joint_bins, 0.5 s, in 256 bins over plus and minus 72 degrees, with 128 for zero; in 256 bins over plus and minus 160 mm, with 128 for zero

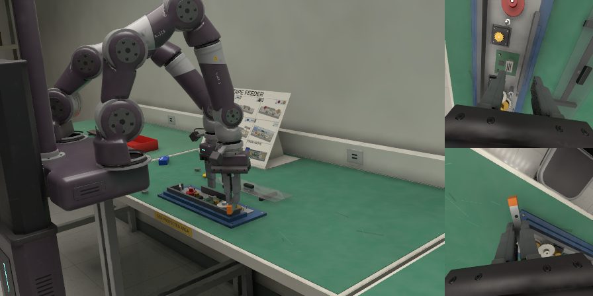R joints 19 11 38 117 -2 14 -56, 315 -279 85, -1 -1 -100, -62 78 0, 11. L joints -41 42 20 81 1 37 -49, 402 -105 71, -1 0 -100, 100 1 -1, 44. Torso joints 728. Base. Camera -441 -1244 527, 59 77 -24, 78 -62 -6

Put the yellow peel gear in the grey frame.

101 144 121 106 127 142 88 0 156 125 130 131 128 125 99 118 128 128 128 128
